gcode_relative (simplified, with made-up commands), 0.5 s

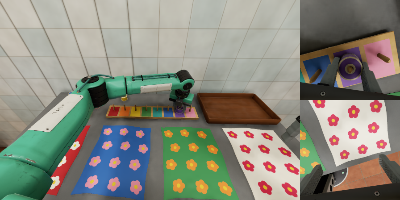R 426 -390 211, 0 0 -100, 0 -100 0, 110. L 678 -44 38, 19 -5 -98, -26 -97 0, 41. Base. Head 11 39. Camera 139 15 524, 76 16 -63, 20 -98 0

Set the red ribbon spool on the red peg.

T2 G91 G1 X-0.4 Y-0.2 Z12.1 A0.0 B0.0 C0.0 S49.3
